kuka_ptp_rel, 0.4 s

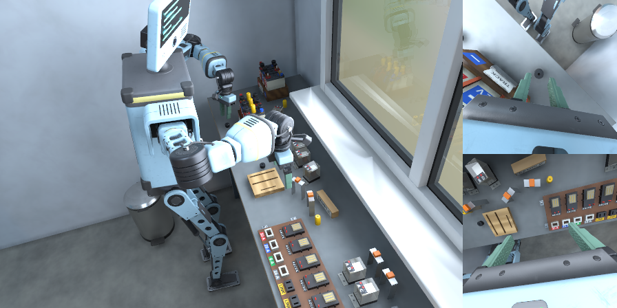R joints 1 109 8 119 107 -80 30, 332 -436 250, 0 1 -100, 0 -100 -1, 110. L joints 85 64 -101 135 -99 76 101, 251 241 73, -17 -10 -98, -50 87 0, 34. Torso joints 512. Base. Camera 96 -1275 1113, 7 76 -65, 96 -22 -15

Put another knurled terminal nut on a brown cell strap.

L: PTP_REL {A1 -3.94, A2 -1.47, A3 -1.64, A4 -2.78, A5 -4.48, A6 -2.84, A7 -0.87}
